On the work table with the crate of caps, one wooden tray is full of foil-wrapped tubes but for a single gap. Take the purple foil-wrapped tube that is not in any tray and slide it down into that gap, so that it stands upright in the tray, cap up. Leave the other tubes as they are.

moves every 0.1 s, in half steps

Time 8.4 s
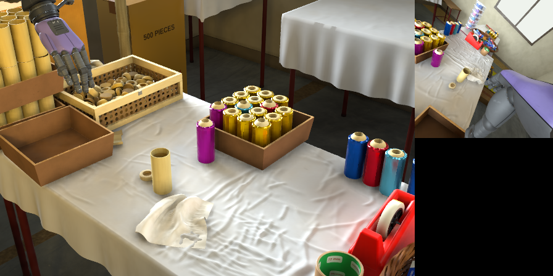C531 R427622527500600501570501428093t515490622i521603619m504605623r487605619l472601598e373589609

hold
B500504500
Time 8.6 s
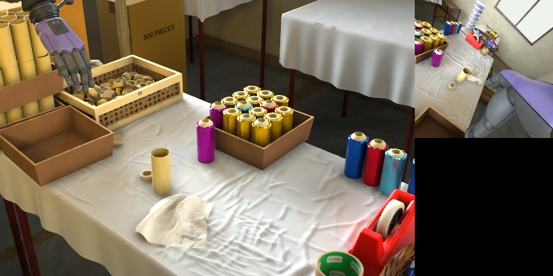C531 R427622527500600501570501428093t515490622i521603619m504605623r487605619l472601598e373589609

B500513500
B499526500
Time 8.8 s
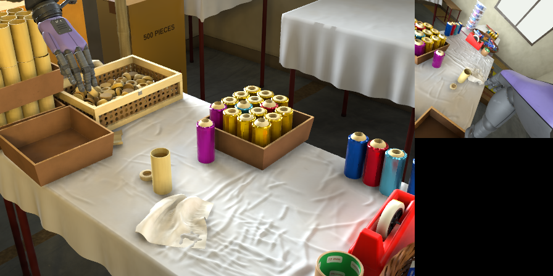C531 R429622529500600501570501428093t515490622i521603619m504605623r487605619l472601598e374589610

B499538499
B499548499
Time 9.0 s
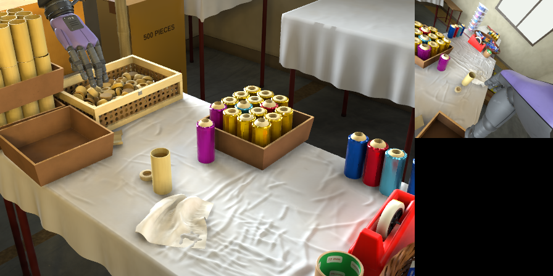C531 R436622535500600501569501428093t515490622i521603619m504605623r487605619l472601598e380589616

B499556499
B499562500
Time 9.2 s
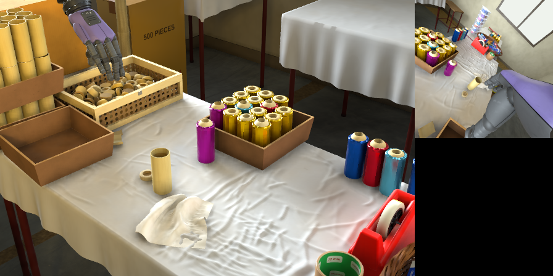C531 R445622544500600501569501428093t515490622i521603619m504605623r487605619l472601598e388589624

B498564500
B498563499
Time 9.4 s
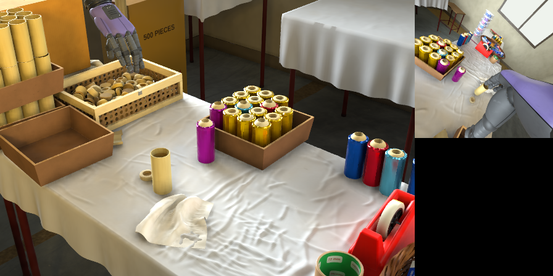C531 R455622555500600501569501428093t515490622i521603619m504605623r487605619l472601598e398589634

B499559499
B499553499
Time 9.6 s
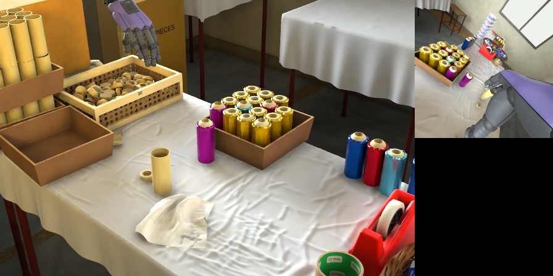C531 R464622564500600501569501428093t515490622i521603619m504605623r487605619l472601598e407589644

B498545500
B499534500
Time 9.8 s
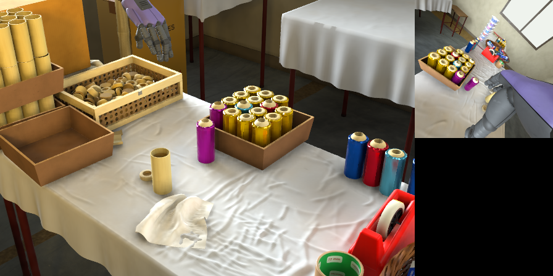C531 R469622569500600501569501428093t515490622i521603619m504605623r487605619l472601598e415589651

B500522500
B500509500
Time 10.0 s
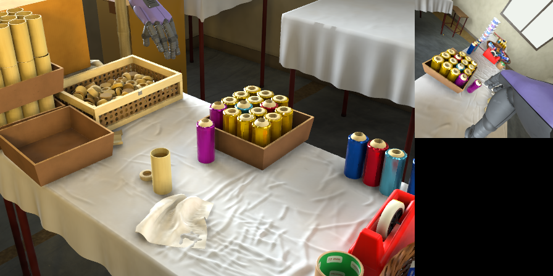C531 R473622573500600501569501428093t515490622i521603619m504605623r487605619l472601598e418589655

hold
hold
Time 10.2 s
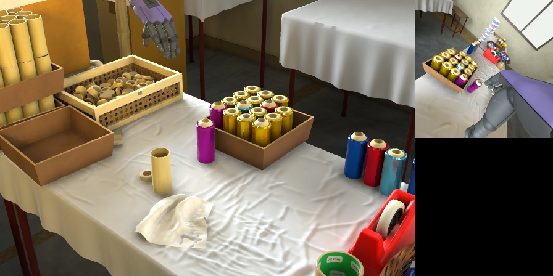C531 R473622573500600501569501428093t515490622i521603619m504605623r487605619l472601598e419589655

hold
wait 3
Ri498500500m500487501r500495501l500499500
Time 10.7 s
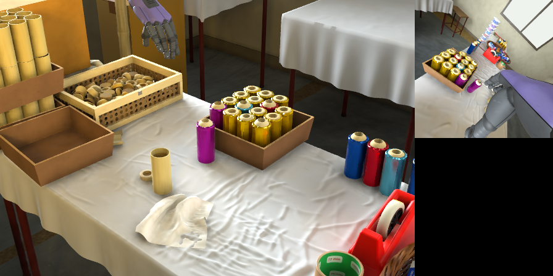C531 R473622573500600501569501428093t515490622i521603619m504605623r487605619l472601598e419589655

Ri496500500m500463495r500474502l501486506
Ri495500500m501441477r501442488l504458504
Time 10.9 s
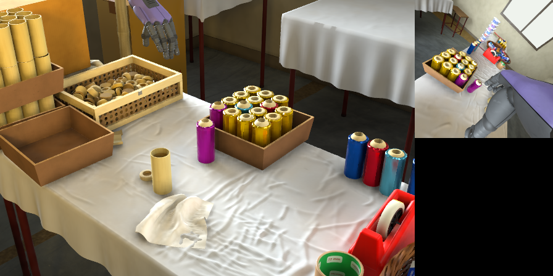C531 R473622573500600501569501428092t515490622i520603619m504592624r487598621l472599600e419589655

Rm502447466r503435465l508439486
Rm502466469r504453461l509446469
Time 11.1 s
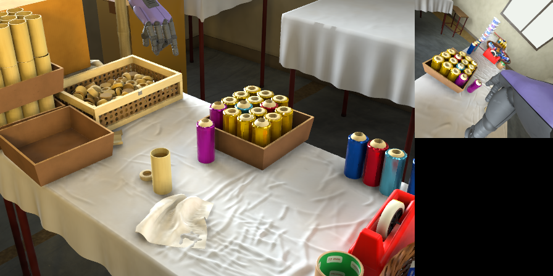C531 R473622573500600501569501428071t515490622i517603619m505550606r488552611l475563604e419589655

Ri499500500m501487482r503480468
Rm501496492r501495489l503491481
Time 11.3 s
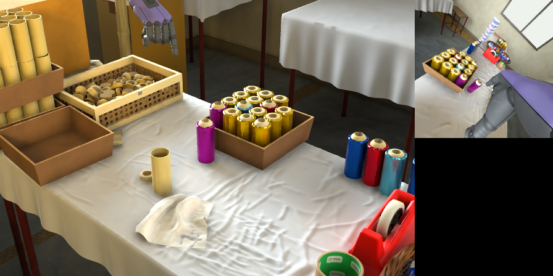C531 R473622573500600501569501428065t515490622i516603619m506538590r491533585l480535579e419589655

Rr500499497l501499494
R503498498497496500500t500508500i500493502m500499499r500499496l502499496
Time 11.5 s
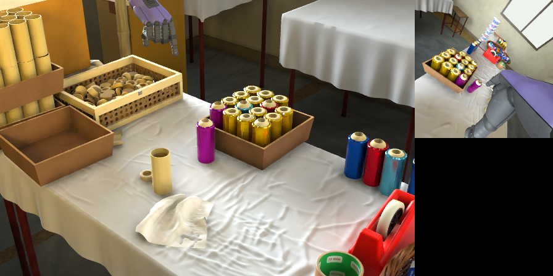C531 R473622573500600501569501428065t515490622i516603619m506537587r491532582l481533573e419589655

R508496494491488501500t500512500i499489503l501499498
R514494488485480503500t500512500
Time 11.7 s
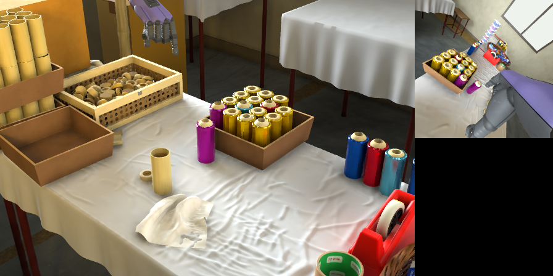C531 R473622572500600499571499429059t515494622i516600620m506537587r491532580l482533572e419589655

R517494486481476504500t500511500i500492502
R518492485480474502500t500504500i500498500m500500499
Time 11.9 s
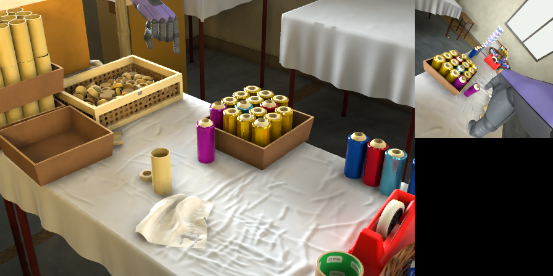C531 R475621570499600491578495438046t515503622i515592622m506536587r491531579l482532571e419589655

R520494486480472502500t501515500i501486502m500499497r500499496l501500498
R520494483478472503500t500502500i500496501m500501500r500500499l501500500
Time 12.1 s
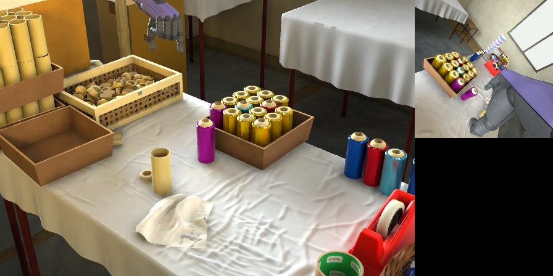C531 R477620568499599483584491447041t515507622i515590622m506536586r491531578l482532570e419589655

R520496483479472505500t500501500m500500501
R519496482478472503500
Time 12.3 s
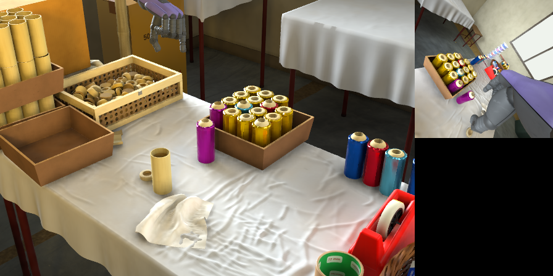C531 R480620566500597475590489457036t516510622i516585623m506536586r491531578l482532570e420589654

R519496482478470503500
R518500485478472503500
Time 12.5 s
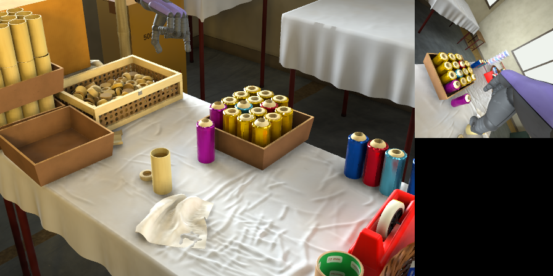C531 R481619564501595469593487465038t515508622i516587623m506536587r491531578l482532570e420588653

R519500482480472502500
R520502483480472502500
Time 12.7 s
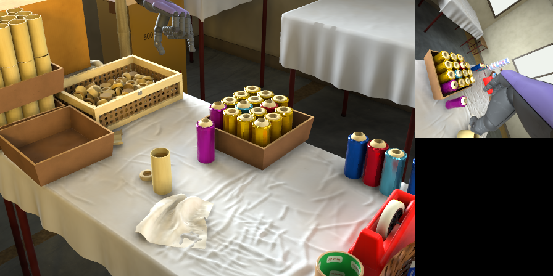C531 R484619562505592460597486480038t515508622i516587623m506536587r491531578l482532570e420588652

R518502480478472503500
R517506483479472505500
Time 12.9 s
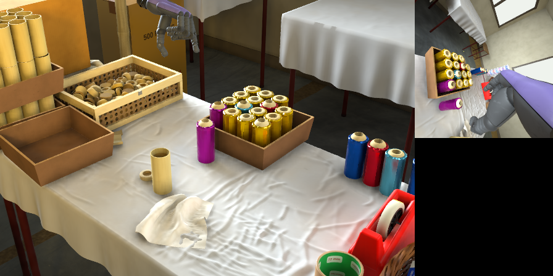C531 R486619560507589455598486488038t515508622i516587623m506536587r491531578l482532570e420587650

R517506483481472504500
R519506482480472502500
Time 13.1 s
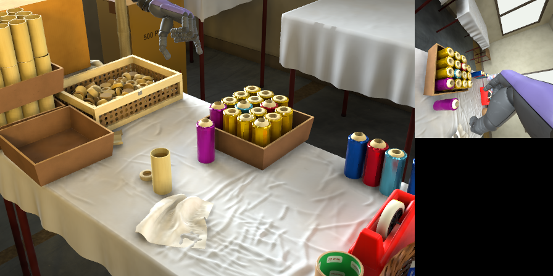C531 R488620558511585449599487500038t515508622i516587623m506536587r491531578l482532570e421586647

R519508482478472503500
R517510483478472503500
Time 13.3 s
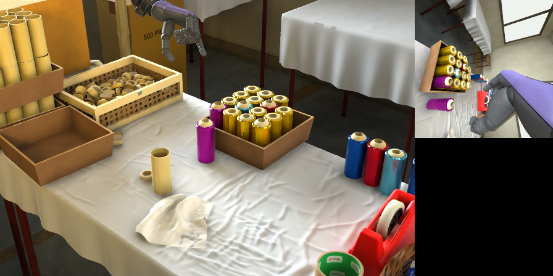C531 R490620556516581444599489512038t515508622i516587623m506536587r491531578l482532570e421586645

R517510483480472502500
R515514482481472504500
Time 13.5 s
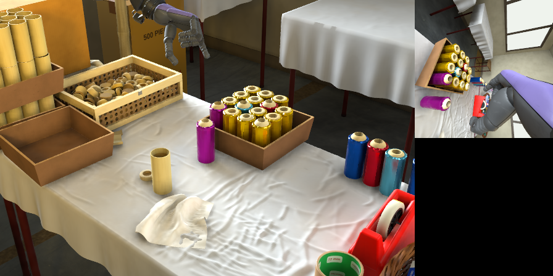C531 R493622553523575438596492526038t515508622i516587623m506536587r491531578l482532570e422584642

R515514482479472505500
R514516485481474504500
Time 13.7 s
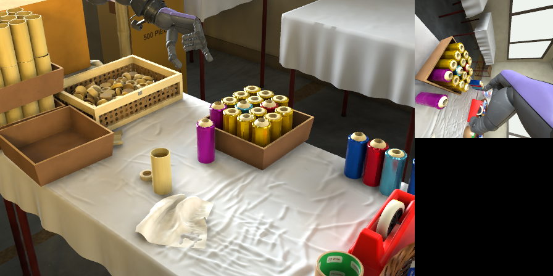C531 R495623551528571435593496536038t515508622i516587623m506536587r491531578l482532570e422583638

R514516488486480500500
R511514488491488501500
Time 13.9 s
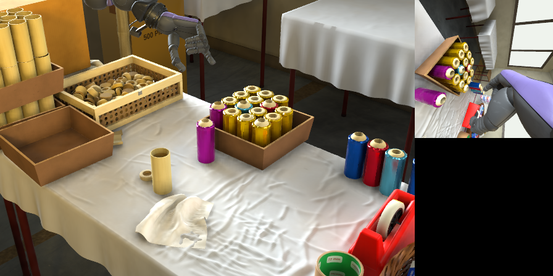C531 R496625550533567434590499544038t515508622i516587623m506536587r491531578l482532570e423581635

R508514490
R505510494
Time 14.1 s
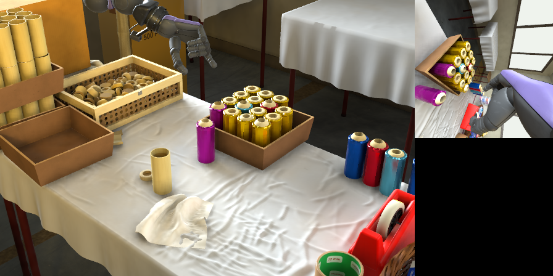C531 R497626549534566433589500546038t515508622i516587623m506536587r491531578l482532570e423581634

hold
R500502500500500500500
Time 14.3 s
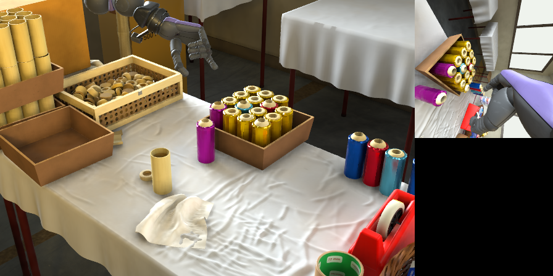C531 R497627548534566433589500546038t515508622i516587623m506536587r491531578l482532570e424580633

hold
R500500500
R500502500
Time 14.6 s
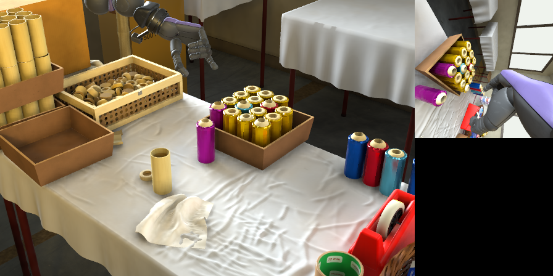C531 R497627548534566433589500546038t515508622i516587623m506536587r491531578l482532570e424580633

R500514500e500514500
R500530500e500530500
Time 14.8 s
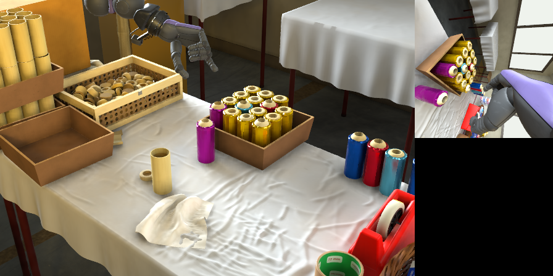C531 R497629548534566433589500546038t515508622i516587623m506536587r491531578l482532570e424581633

R500542500e500540500
R500552500e500542500
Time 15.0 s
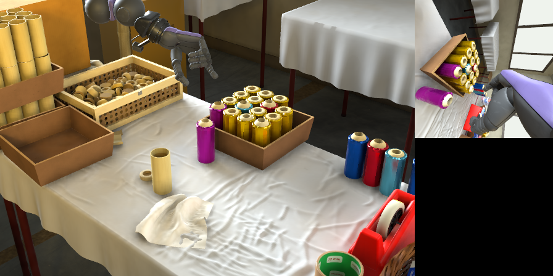C531 R497634548534566433589500546038t515508622i516587623m506536587r491531578l482532570e424586633

R500550500e500542500
R501542502e500542500
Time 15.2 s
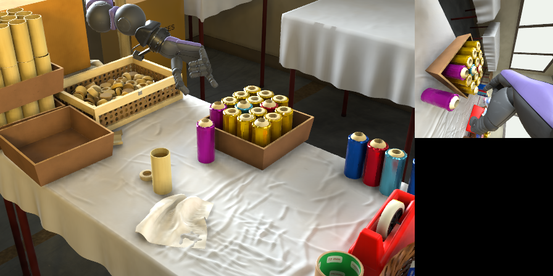C531 R497640548534566433589500546038t515508622i516587623m506536587r491531578l482532570e424590633

R500538500e500540500
R500538500e500540500
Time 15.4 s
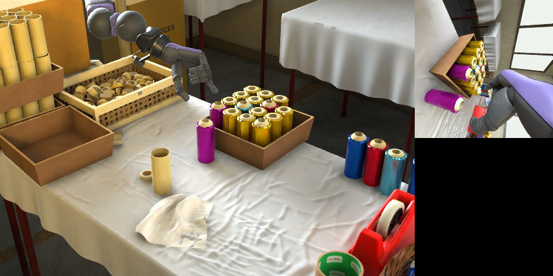C531 R498643548534566433589500546038t515508622i516587623m506536587r491531578l482532570e424595633

R500540500e500540500
R500538500e500540500
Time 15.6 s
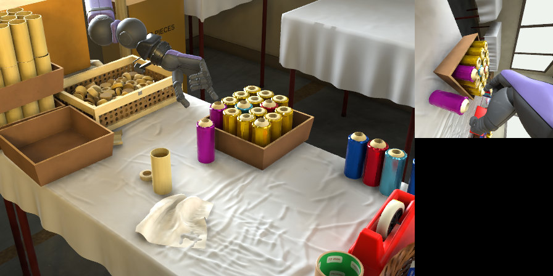C531 R497649548534566433589500546038t515508622i516587623m506536587r491531578l482532570e424599633

R500532500e500540500
R500518500e500532500
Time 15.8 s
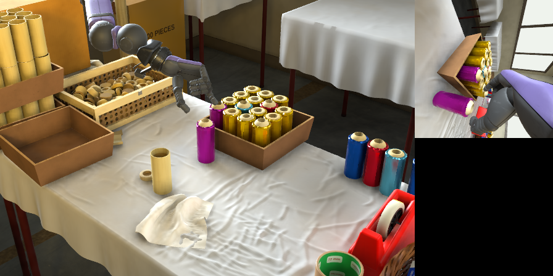C531 R497651548534566433589500546038t515508622i516587623m506536587r491531578l482532570e424603633

R500506500
hold
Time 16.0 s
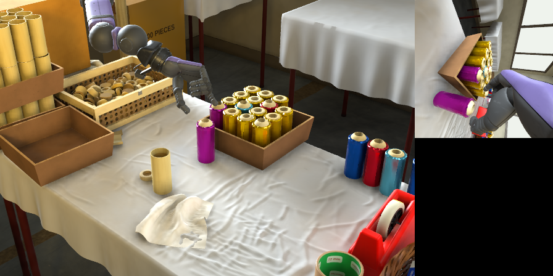C531 R498652548534566433589500546038t515508622i516587623m506536587r491531578l482532570e424606633

hold
hold
hold
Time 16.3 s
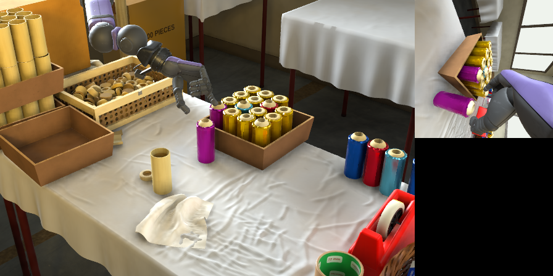C531 R497652548534566433589500546038t515508622i516587623m506536587r491531578l482532570e424605633

R504512492
R506524484
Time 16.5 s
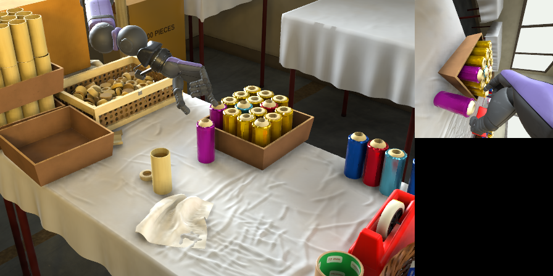C531 R498653548534566433589500546038t515508622i516587623m506536587r491531578l482532570e424605633

R509530479
R509532479
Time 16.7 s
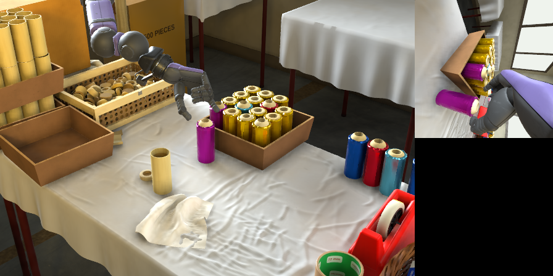C531 R499656545534566433589500546038t515508622i516587623m506536587r491531578l482532570e425603630

R511528480
R509522484
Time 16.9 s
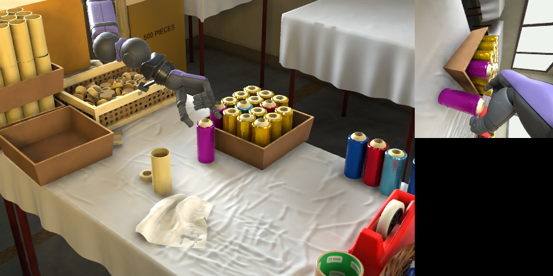C531 R500659543534566433589500546038t515508622i516587623m506536587r491531578l482532570e426601627

R506516491
R501510494
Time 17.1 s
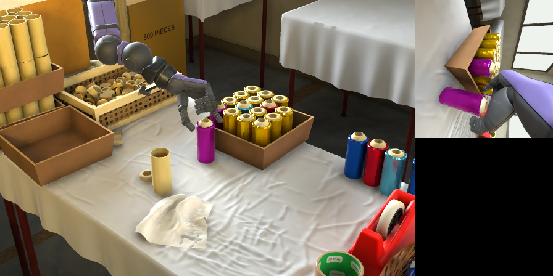C531 R501661542534566433589500546038t515508622i516587623m506536587r491531578l482532570e427600625

hold
hold
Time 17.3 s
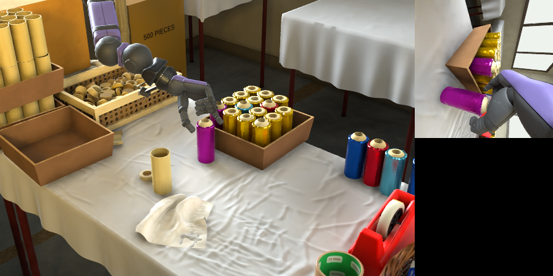C531 R500662542534566433589500546038t515508622i516587623m506536587r491531578l482532570e427600625

hold
Rt500501500i500495501
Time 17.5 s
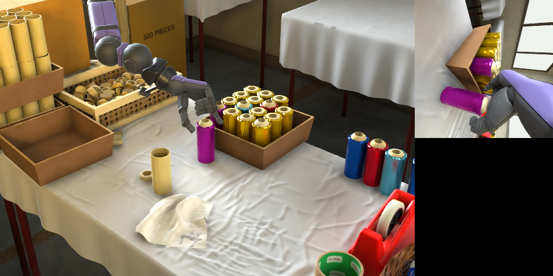C531 R500662542534566433589500546038t515508622i516587623m506536587r491531578l482532570e427600625

Rt500509500i500487501
hold
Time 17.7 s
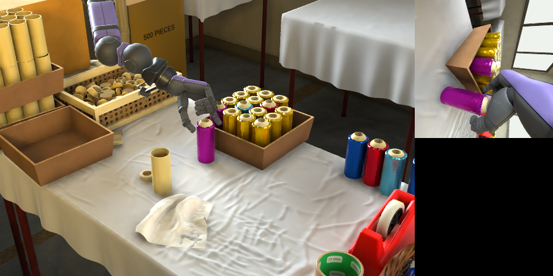C531 R500662542534566433589500546031t515512622i516579623m506536587r491531578l482532570e427600625

Rt499509500i499491500
Rt499506500i499495500
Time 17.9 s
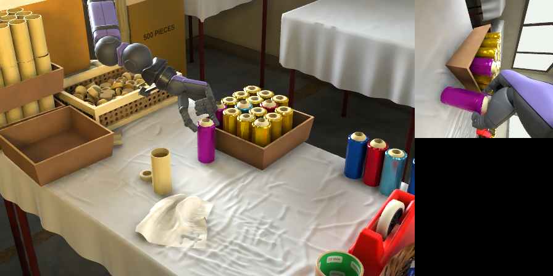C531 R500662542534566433589500546024t515516622i515575623m506536587r491531578l482532570e427600625

Rt500505500i500495500
Rt501496499i501490499m500500499
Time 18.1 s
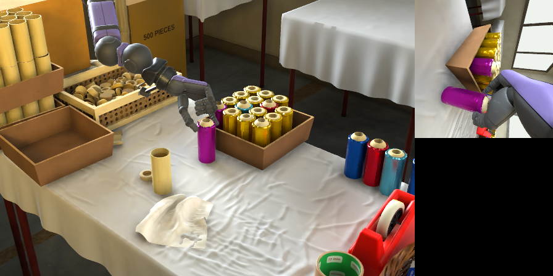C531 R500662542534566433589500546022t515517623i515574623m506536587r491531578l482532570e427600625

Rt501498499i501487499m500499496r500499496l501500497
Rt500500499i501490499m500498496l501499496
